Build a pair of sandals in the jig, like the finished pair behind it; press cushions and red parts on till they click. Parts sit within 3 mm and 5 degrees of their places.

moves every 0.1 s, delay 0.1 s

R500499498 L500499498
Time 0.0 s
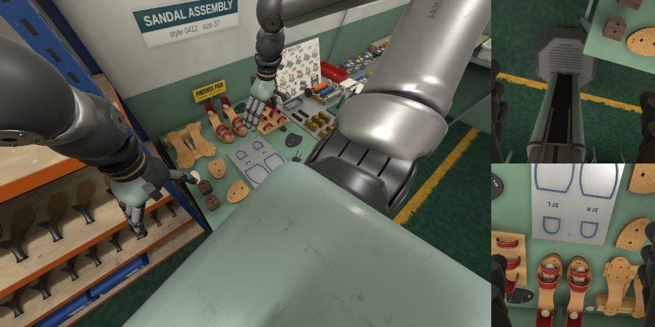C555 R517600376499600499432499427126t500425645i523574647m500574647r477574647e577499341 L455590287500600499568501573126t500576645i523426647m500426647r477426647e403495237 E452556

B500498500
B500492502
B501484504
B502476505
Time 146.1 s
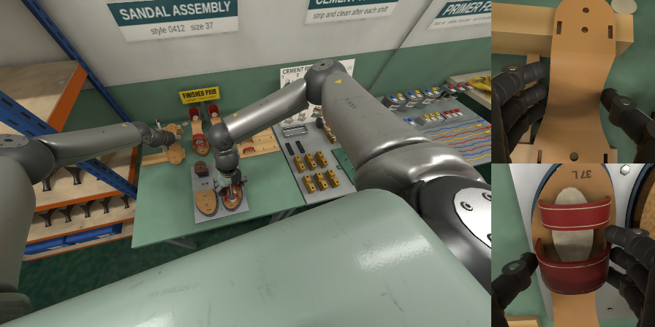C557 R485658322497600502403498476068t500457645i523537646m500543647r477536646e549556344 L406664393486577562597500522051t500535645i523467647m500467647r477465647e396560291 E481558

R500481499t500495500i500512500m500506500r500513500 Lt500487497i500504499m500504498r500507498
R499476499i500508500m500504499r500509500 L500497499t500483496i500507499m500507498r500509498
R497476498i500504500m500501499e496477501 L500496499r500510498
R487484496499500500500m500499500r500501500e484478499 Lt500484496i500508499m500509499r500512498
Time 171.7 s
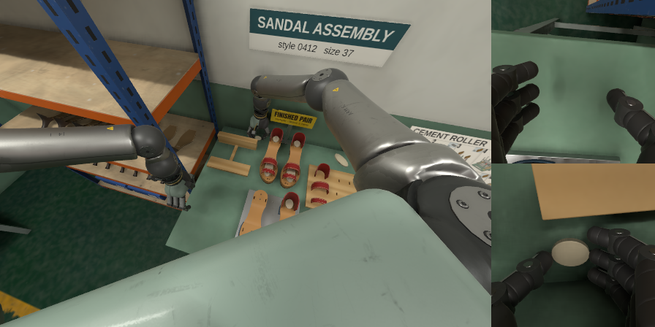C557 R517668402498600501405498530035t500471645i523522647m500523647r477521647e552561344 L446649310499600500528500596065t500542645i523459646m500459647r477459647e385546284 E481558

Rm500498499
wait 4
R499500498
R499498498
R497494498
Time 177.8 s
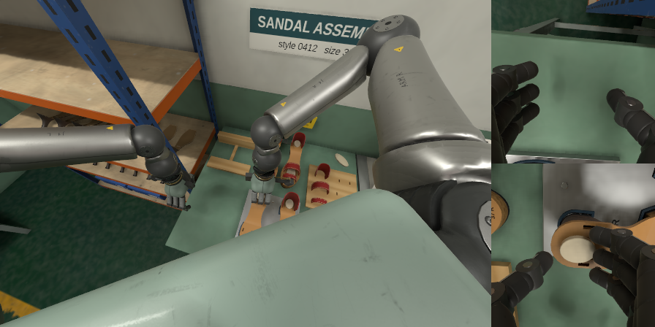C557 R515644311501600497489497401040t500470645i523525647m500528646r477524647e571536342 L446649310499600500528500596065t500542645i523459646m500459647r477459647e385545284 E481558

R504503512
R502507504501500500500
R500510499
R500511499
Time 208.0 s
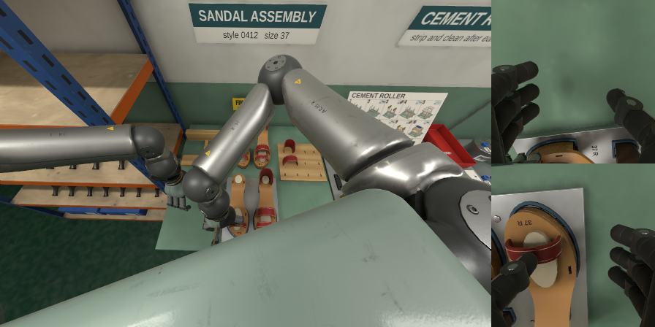C557 R482652285501600500400501503070t500456644i523543646m500544647r477543647e521551338 L446649310499600500528500596065t500542645i523459646m500459647r477459647e385546285 E481558

hold
R503513500t500501503
R504505500
R504498500t500502504
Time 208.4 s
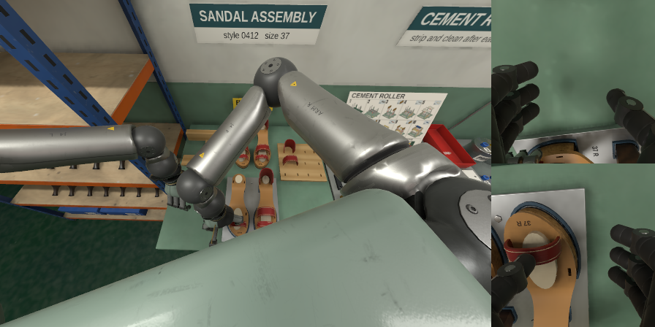C557 R482653285505600500400505503072t500454643i523543646m500544647r477543647e519551337 L446649311499600500528500596065t500542645i523459646m500459647r477459647e386546285 E481558

R503492500
R507486504
R513481510t500501500
R522479520t500500499
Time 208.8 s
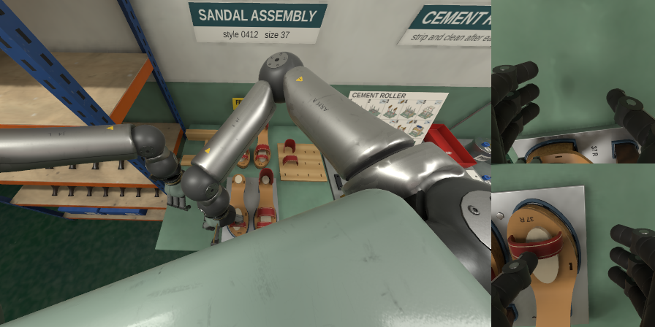C557 R483649285501600500400501503070t500456646i523543646m500544647r477543647e523548338 L446649310499600500528500596065t500542645i523459646m500459647r477459647e386546284 E481558

R532478530e553477514
R539479537t500499499e565476512
R543482540e573480507
R544484542e575483500
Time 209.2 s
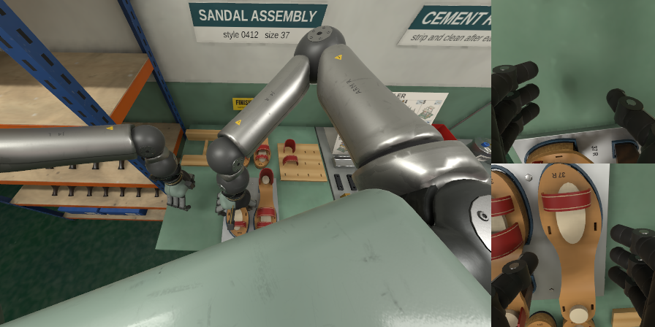C557 R495640297499600500400499503070t500456646i523543646m500544647r477543647e544540344 L446649310499600500528500596065t500542645i523459646m500459647r477459647e386546284 E481558

R543487541
R543488541
R543490541500501499500
R543492542
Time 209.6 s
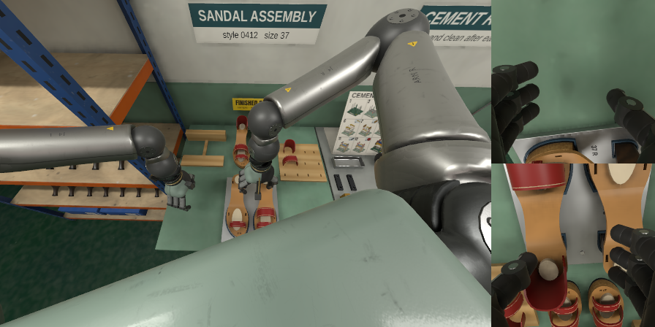C557 R513635315498600500400498503070t500455645i523543646m500544647r477543647e576534341 L446649310499600500528500596065t500542645i523459646m500459647r477459647e385546284 E481558

R543495542e552499477
R544498541e545501476
R543501541e538504477
R542506540
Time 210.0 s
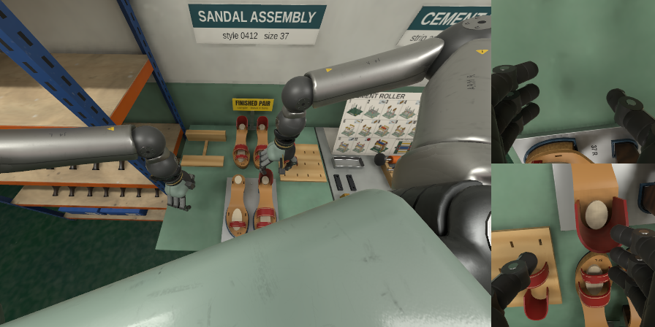C557 R532633334498600500400498504070t500455645i523543646m500544647r477543647e601534331 L446649310499600500528500596065t500542645i523459646m500459647r477459647e385546284 E481558

R541512540
R538521536
R533531531
R524534523
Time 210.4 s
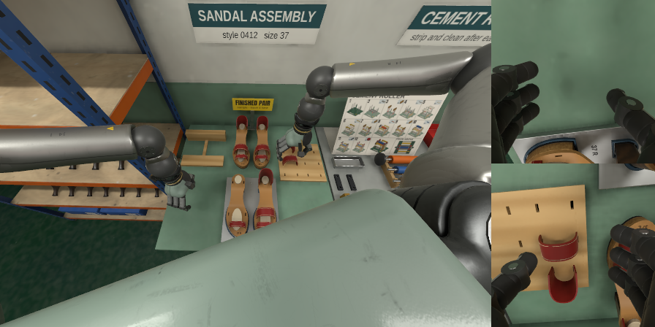C557 R549638352498600499400498504070t500455645i523543646m500544647r477543647e612538323 L446649310499600500528500596065t500542645i523459646m500459647r477459647e385546284 E481558

R513532512
R505523504
R501510500
R499501499e499505501
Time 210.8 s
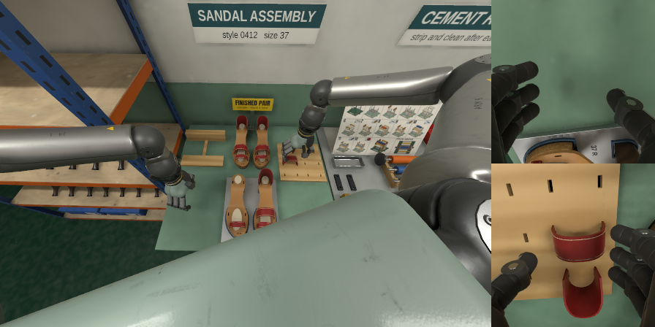C557 R557652358499600499400499504070t500455645i523543646m500543647r477543647e612544323 L445649310499600500528500596065t500542645i523459646m500459647r477459647e385546284 E481558

hold
hold
hold
R497503500t500496499i500504500m500503499r500504500
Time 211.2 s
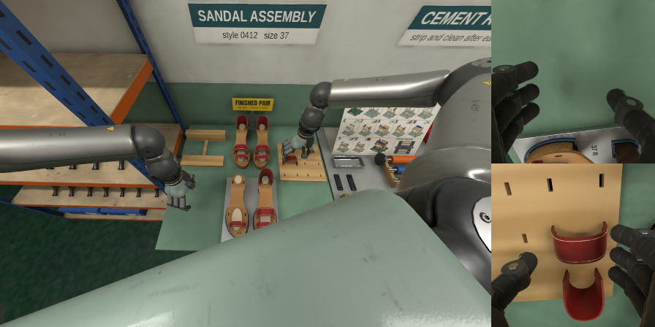C557 R557652359498600500400498504070t500455645i523543646m500543647r477543647e612545323 L446649310499600500528500596065t500542645i523459646m500459647r477459647e385546284 E481558

R494506501t500493499i500507500m500506499r500507500
R495505500m500506500
R497502500
R499501500t500498500
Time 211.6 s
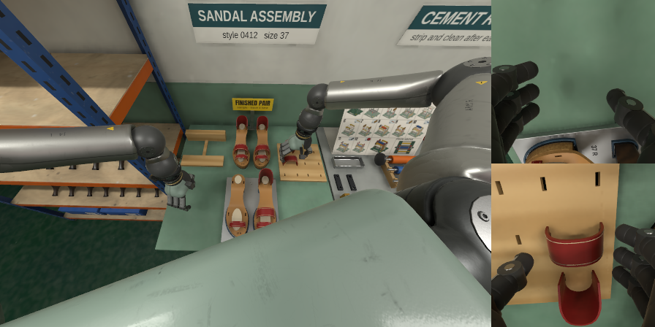C557 R555654359498600500400498504079t500451645i523548646m500548646r477548647e611546324 L446649310499600500528500596065t500542645i523459646m500459647r477459647e385546284 E481558

R499501500m500501500
R499501499
R498503499
R498510499
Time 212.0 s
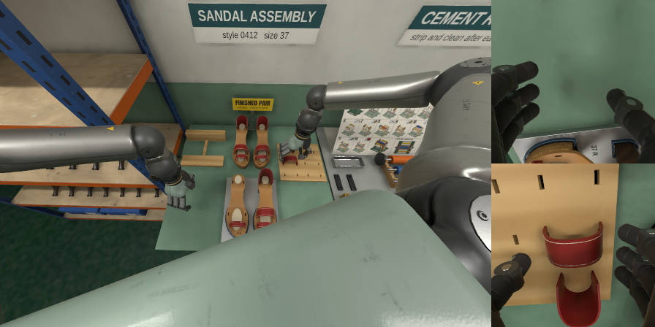C557 R555655360498600500400498504083t500449645i523549646m500550647r477549647e610546325 L446649310499600500528500596065t500542645i523459646m500459647r477459647e385546284 E481558

R499517499
R500517499
R500513498
R500506498
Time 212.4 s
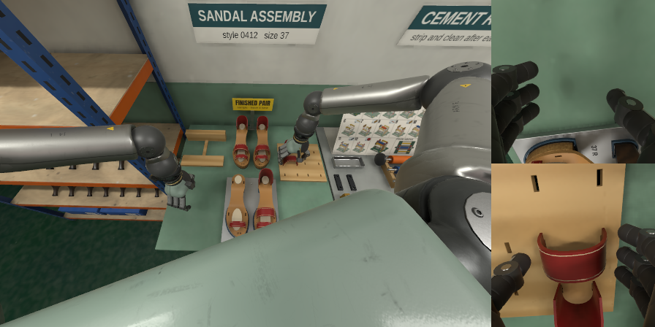C557 R555662360498600500400498504083t500449645i523549646m500550647r477549647e608549326 L446649310499600500528500596065t500542645i523459646m500459647r477459647e385546284 E481558

hold
R499499499
hold
Rt500502500i500498500m500499500r500498500
Rt500506500i500494500m500495500r500495500
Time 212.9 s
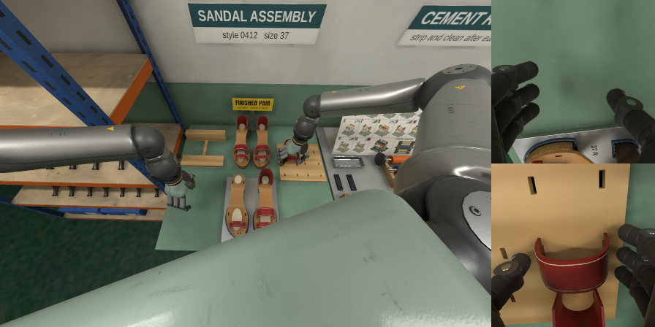C557 R555664360498600500400498504083t500449645i523549646m500550647r477549647e608550327 L446649310499600500528500596065t500542645i523459646m500459647r477459647e385546284 E481558

R500500499t500505500m500492500r500492500
Ri500495500m500490500r500495500
Ri500495500m500495500r500495500
Rt500502500i500495500m500496500r500496500
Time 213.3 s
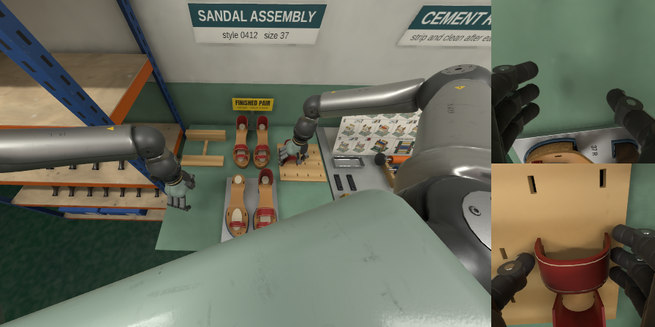C557 R555664360498600500400498504071t500453645i523544646m500542647r477543647e608550326 L446649310499600500528500596065t500542645i523459646m500459647r477459647e385546284 E481558

Rt500502500m500499500
Rt500504500m500500499
Rt500501500m500499500
Rt500505500i500498500m500497500r500498500
Rt500510500i500495500m500494500r500495500
R499497499t500516498i500492499m500491499r500492499
